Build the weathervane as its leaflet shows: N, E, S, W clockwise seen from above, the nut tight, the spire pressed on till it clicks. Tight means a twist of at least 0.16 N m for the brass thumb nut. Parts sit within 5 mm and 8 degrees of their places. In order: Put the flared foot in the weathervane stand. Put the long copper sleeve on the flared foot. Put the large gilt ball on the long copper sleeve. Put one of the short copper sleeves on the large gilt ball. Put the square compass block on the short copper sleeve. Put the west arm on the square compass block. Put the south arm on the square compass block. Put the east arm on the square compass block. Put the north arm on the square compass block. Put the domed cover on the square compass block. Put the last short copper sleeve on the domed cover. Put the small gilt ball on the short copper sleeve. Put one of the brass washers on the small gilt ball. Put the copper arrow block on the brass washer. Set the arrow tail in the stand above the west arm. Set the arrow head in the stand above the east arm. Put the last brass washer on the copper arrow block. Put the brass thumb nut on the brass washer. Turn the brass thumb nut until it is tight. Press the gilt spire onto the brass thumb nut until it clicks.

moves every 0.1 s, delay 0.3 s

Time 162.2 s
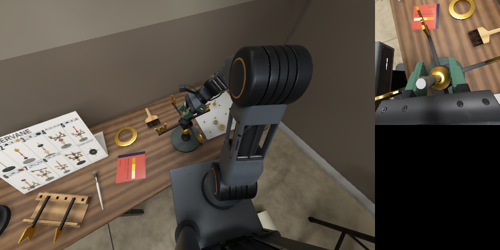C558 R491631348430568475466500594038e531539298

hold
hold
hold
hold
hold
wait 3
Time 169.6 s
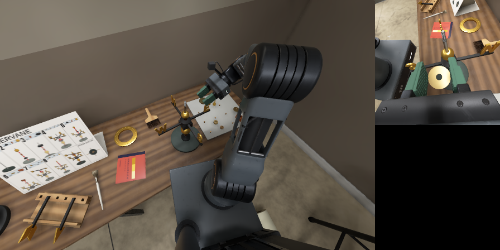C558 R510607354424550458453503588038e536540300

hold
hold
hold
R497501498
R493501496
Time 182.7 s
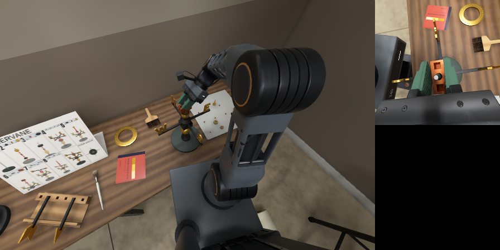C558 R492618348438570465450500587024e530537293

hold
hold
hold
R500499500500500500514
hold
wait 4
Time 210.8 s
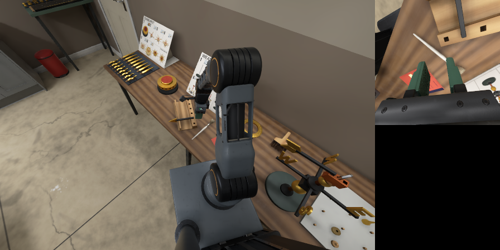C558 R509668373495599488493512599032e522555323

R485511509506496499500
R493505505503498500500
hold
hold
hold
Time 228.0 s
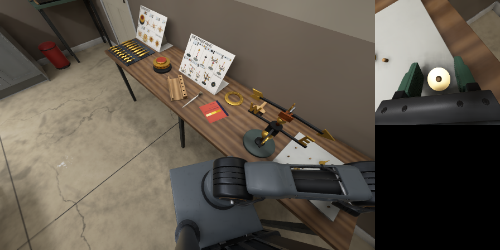C558 R690690270569568524532500405054e606586263

hold
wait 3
R500497500
R500493500
R500483500
R500473502500499499500
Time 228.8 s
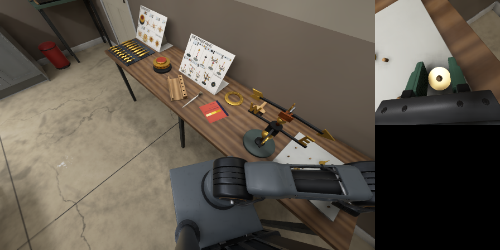C558 R690690270569568524532500405038e606586263

R499462508500496498500
R496455515501492497500
R492451525502486496500
R489451533502481495500
R486452539503478494500
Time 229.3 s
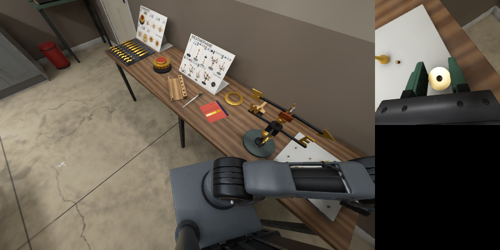C558 R690676272570566527536500407038e600574264

R482453541503475494500
R480453541503474494500
R479452541503474495500
R479452540502474496500
R478453539500474496500
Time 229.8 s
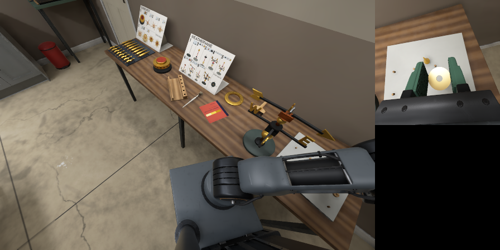C558 R684651289562558552565498424038e592562267

R476454538499474496500
R473456537498474497500
R467459536497474498500
R462462534496474499500
R456468531495474500500
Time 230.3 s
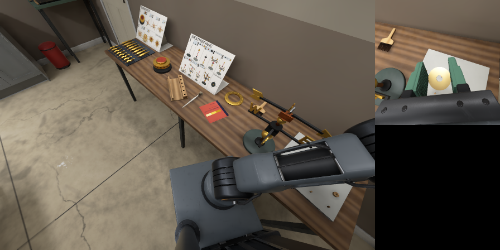C558 R670623313532553578594491468038e580550272

R449475527494473501500
R443482523493473502500
R441487519493474504500
R445491514493476504500
R452495509494479504500
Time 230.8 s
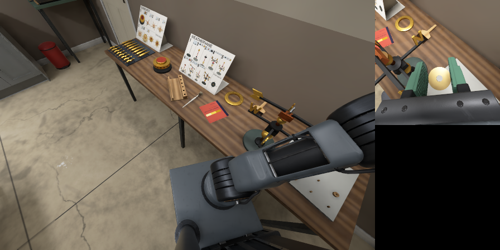C558 R646605330492561579598489518038e569544277

R466497505496485504500
R479498503497490503500
R489500502
hold
hold
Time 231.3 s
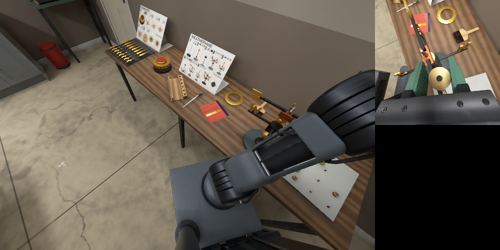C558 R621601335462567563585499552038e562540280

hold
R498500502
R494501505
R488502509
R484503512
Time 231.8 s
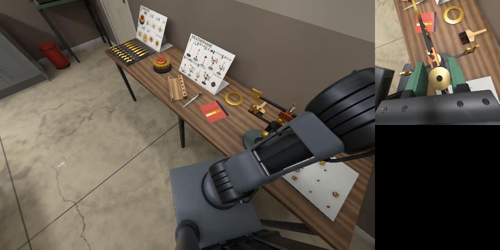C558 R619601336460568562584500555038e561540280

R482504514
R483505513
R486506510
R490506507
R495507504
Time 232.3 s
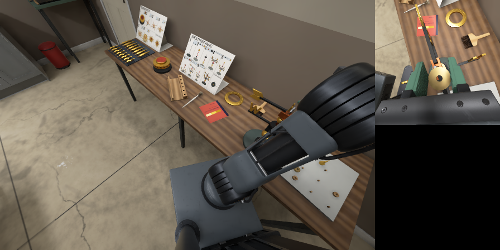C558 R610603343460568562584500555038e557539281

R498509501
R500512500
R501514500
R500514500
R500514500
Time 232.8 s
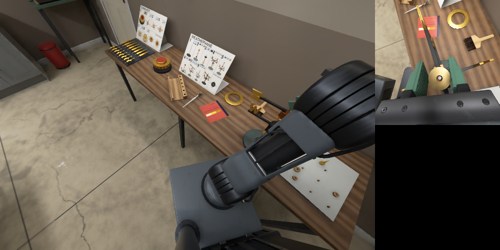C558 R607608345460568562584500555038e556539282

R500510500
R500506500
R500503500
hold
hold
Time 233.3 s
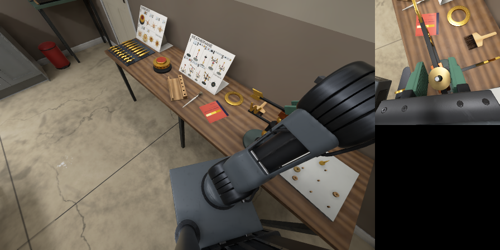C558 R607615345460568562584500554038e559540283

R500501500500499500516
hold
R500500500500500500500
hold
R500500500
hold
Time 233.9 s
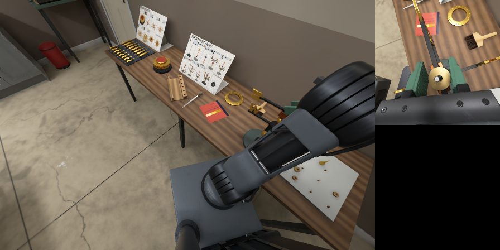C558 R607615345460568562584500555047e559540283

hold
hold
R502497496
R506494492
R512490486500501500500
R519488482501502499492
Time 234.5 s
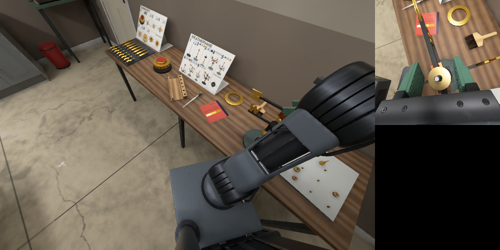C558 R608615344460568562584500555054e559540282

R529486480502506499500
R540487481502510498500
R551490483503515497500
R558495485505519496500
R561502483506522496500
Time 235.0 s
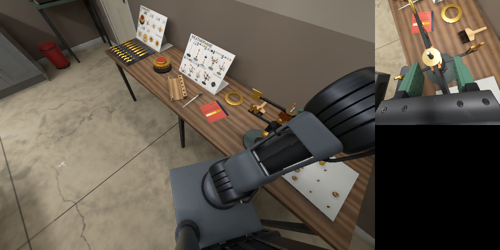C558 R622608334467567567588497547054e563541279

R560509480505522496500
R553521477505522497500
R545532476505522498500
R533543476504521500500
R521552477503521502500
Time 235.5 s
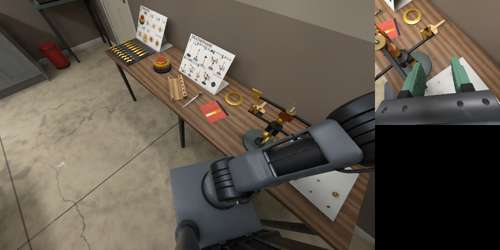C558 R653611323499561579599489510046e575547275

R509559480501521503500
R500562482498520505500
R491563485495519506500
R486563486493518507500
R483562486492516507500
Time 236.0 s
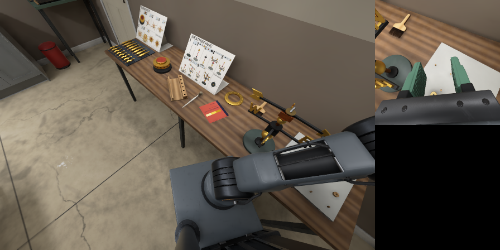C558 R663640311527559576595494471046e585554272

R482559487491514507500
R484552489492511507500
R487542492493507506500
R492529495496504503500
R497517498498502501500
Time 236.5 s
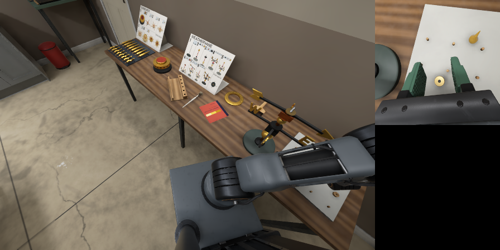C558 R655673304537573557584500446046e593563273

R499508500
hold
R500500500
hold
hold
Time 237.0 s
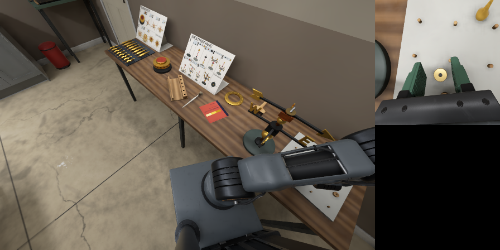C558 R653682303537576553582500442046e596567274

R500503500
R500507500
R500512500
R500514500
R500514500
R500511500
R500508500
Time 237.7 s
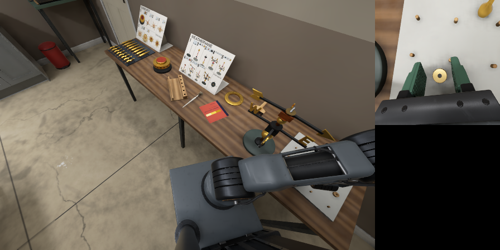C558 R653687303537577553582500443046e599571274

R500504500
hold
hold
R500500500500500500460
R500500500500500500460
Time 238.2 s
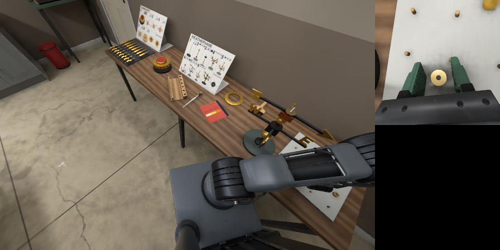C558 R653691303537576553582500442046e601574274

R500500500500500500460
hold
R500500500500500500460
R500500500500500500467
hold
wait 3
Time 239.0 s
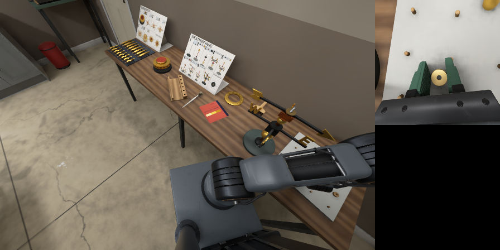C558 R653691303537576553582500442029e601574274

R500497500
R500492500
R500483500
R499473499500501501500
R496462497499506502500
R491455494497513503500
R484452493495521505500
R479451492494528506500
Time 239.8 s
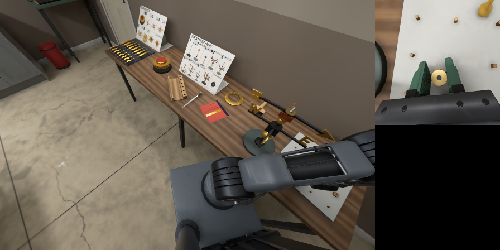C558 R652681302538577552581501441029e594564274

R473452494494533505500
R468454498495535503500
R464456505497534502500
R463457512498532501500
R463458519499527500500
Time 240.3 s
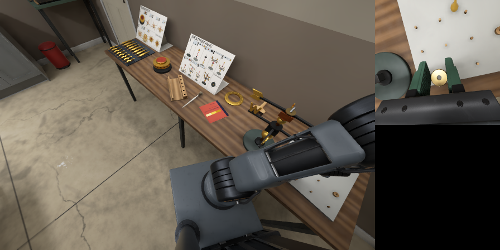C558 R641654299549584523543499410029e564541278

R465459524500522499500
R467460527500519500500
R469460530501517500500
R470460534502515500500
R471461536502514500500
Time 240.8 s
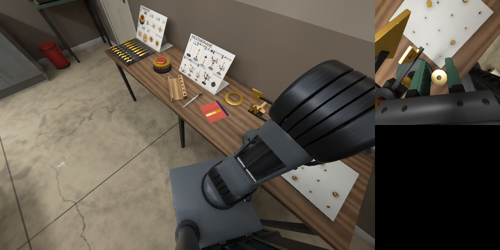C558 R621630308554584494492498400029e537534274

R474464541501513499500
R479469544499511497500
R484476544498508495500
R489484540498506494500
R493491531498504495500
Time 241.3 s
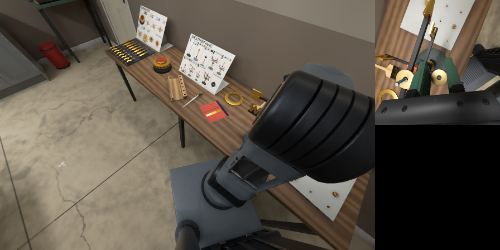C558 R605609328552583481466500406029e534534274

R497496521499502496500
R499498509
hold
R500500500
hold
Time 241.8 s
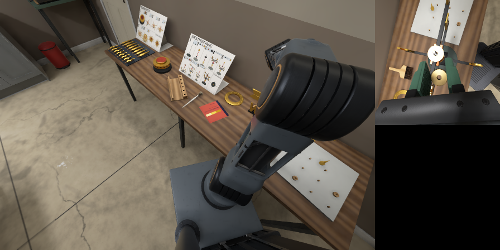C558 R600602344558577473458500409029e538536284

hold
R504500499
R508500497
R514501495
R518502493
R520502492
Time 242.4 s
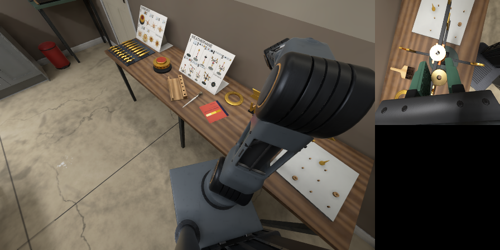C558 R602602344558577474458501409029e539536284

R518503492
R513505495
R507506497
R503507499
R500507499
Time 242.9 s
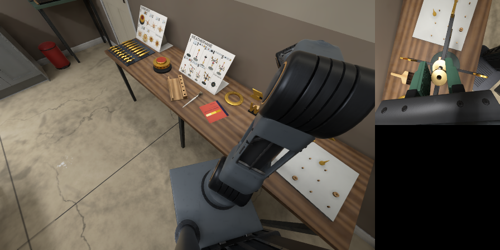C558 R611604340557578474458501409029e541536285

R499505500
R499504500
hold
hold
hold
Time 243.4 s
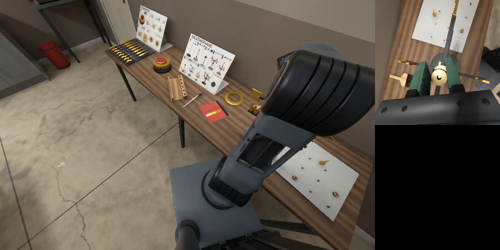C558 R612607340558577474458501409029e542536285

R500502501
R500504501
R500506501
R500507500
R500507500
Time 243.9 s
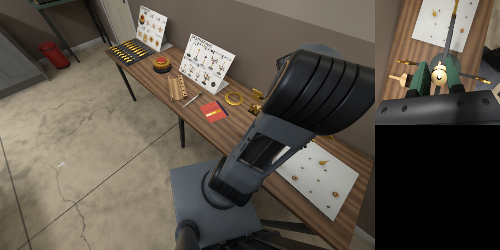C558 R613608340558577474458500409029e542536286

R500505500
hold
hold
R500501501500500500514
hold
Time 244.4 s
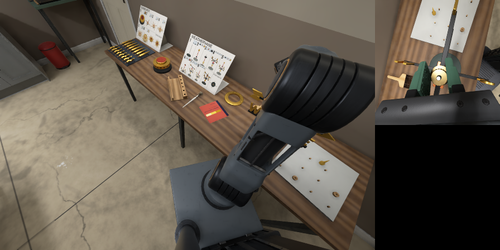C558 R613611340558577474458500409029e543536287

hold
hold
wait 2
R499501500500500502500
R499501500501500505500
R498502500504500509500
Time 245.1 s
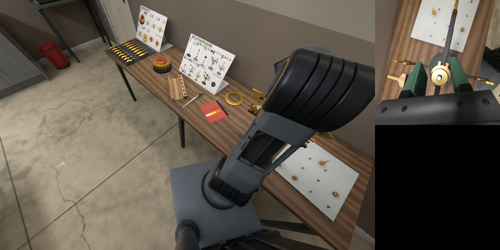C558 R613611340558577474458500409043e543537287

R497504500507500515500
R496505500509501521500
R495506501510501525500
R495506503511500524500
R496504504512500522500
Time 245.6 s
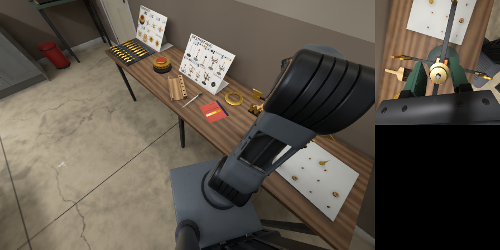C558 R611613340542589480458499409043e544536286

R496503504510500518500
R497502502506499512500
R498501501504500507500
hold
hold
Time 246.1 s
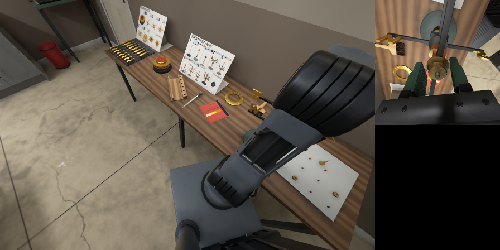C558 R609615341503600499458500409043e549538286

hold
R501501500
R502502499500500500460
R502501499500500500460
R501500499500500500460
hold
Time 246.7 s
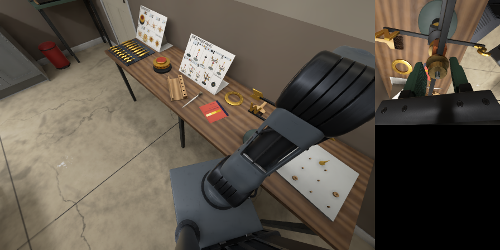C558 R609616342499600501458501409043e550538286

hold
R500500500500500500466
hold
hold
R500500500500503500500
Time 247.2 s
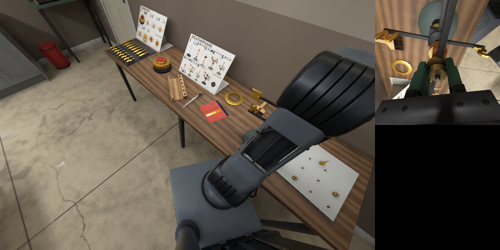C558 R610616341499600501458501409029e550538286

R500500500500522500500
R500500500500543500500
R500500501500551500500
R500500501500553500500
R500500501500553500500
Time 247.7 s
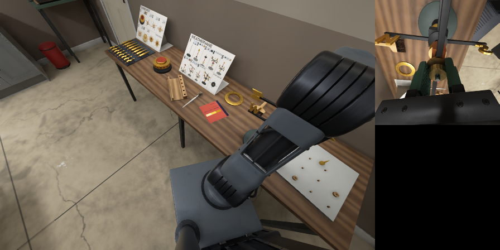C558 R610616341499600501438500422029e550538286

R501500501500554500500
R501500501500553500500
R501500502500553500500
R502500502500553500500
R502500501500554500500
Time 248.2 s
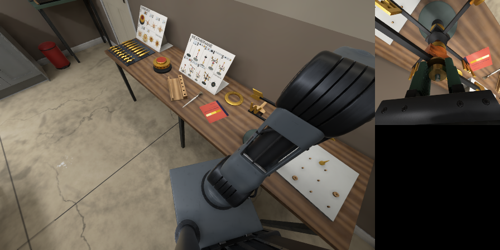C558 R609616341500600501401500512029e550538286

R502500501500554500500
R503500501500553500500
R503500501500553500500
R503500500501554500500
R503500500501553500500
